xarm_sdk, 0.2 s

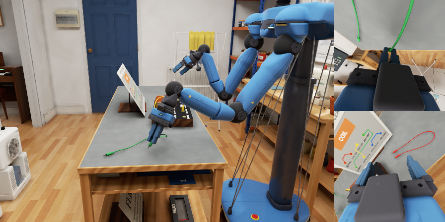R 526 -354 229, 72 -22 -66, -51 -81 -28, 94. L 669 412 70, 40 34 -85, -84 50 -20, 11. Base. Camera 622 1337 493, -1 -95 -31, -100 1 1
right.set_servo_cartesian([525.5, -353.6, 228.6, -156.8, -43.7, -48.8])
right.set_gripper_position(850)
left.set_servo_cartesian([669.0, 412.0, 70.5, -166.8, 29.1, -113.9])
left.set_gripper_position(96)
base.move(0.0, 0.0, 0.0)

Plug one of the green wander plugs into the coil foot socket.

right.set_servo_cartesian([525.3, -353.7, 228.7, -156.8, -43.7, -48.8])
left.set_servo_cartesian([625.1, 385.8, 79.1, -167.7, 18.1, -106.3])
left.set_gripper_position(0)
